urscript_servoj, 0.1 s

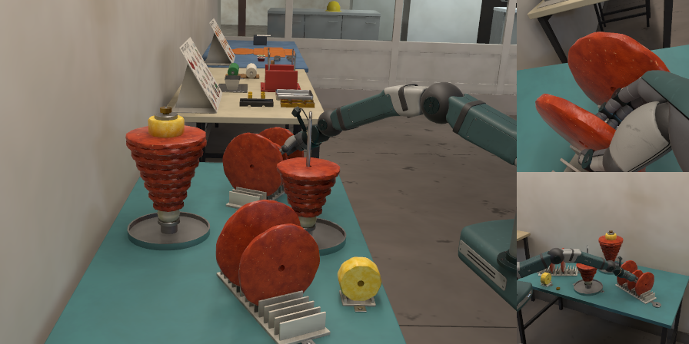R joints -32 63 52 14 76, 755 481 123, 14 78 -61, 91 -34 -22, 31, tips 15 24 124, 21 70 125, 4 70 125. Torso joints 474. Base. Camera -987 856 665, 93 -18 -31, -18 -98 2
servoj([-0.5615, 1.0998, 0.9028, 0.2365, 1.3313])
rq_move(173)
set_thumb([0.015, 0.024, 0.124])
set_index([0.021, 0.070, 0.125])
set_middle([0.004, 0.070, 0.125])
set_torso([0.474])
set_base([0.000, 0.000, 0.0000])

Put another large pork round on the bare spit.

servoj([-0.5620, 1.1059, 0.9043, 0.2284, 1.3318])
rq_move(186)
set_thumb([0.015, 0.029, 0.124])
set_index([0.021, 0.066, 0.125])
set_middle([0.004, 0.068, 0.125])
set_base([0.000, 0.000, -0.0001])
